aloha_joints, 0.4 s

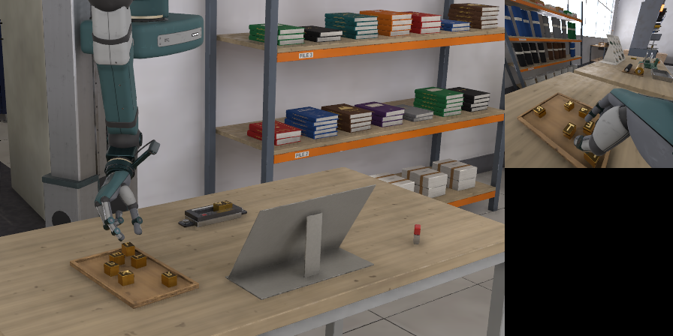R joints 66 85 119 -76 52, 257 -354 66, 59 -16 -79, -25 -97 1, 18, tips 15 24 124, 15 70 126, 6 43 74. Torso joints 935. Base. Camera 1154 -1647 676, -41 87 -29, 90 43 2
[1.151, 1.488, 2.085, -1.322, 0.899, 0.19, 0.015, 0.024, 0.124, 0.015, 0.070, 0.126, 0.006, 0.043, 0.074, 0.935, 0.000, 0.000, 0.000]

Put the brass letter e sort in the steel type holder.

[1.182, 1.520, 2.013, -1.298, 0.931, 0.19, 0.015, 0.023, 0.124, 0.015, 0.070, 0.126, 0.006, 0.044, 0.074, 0.935, 0.000, 0.000, 0.000]
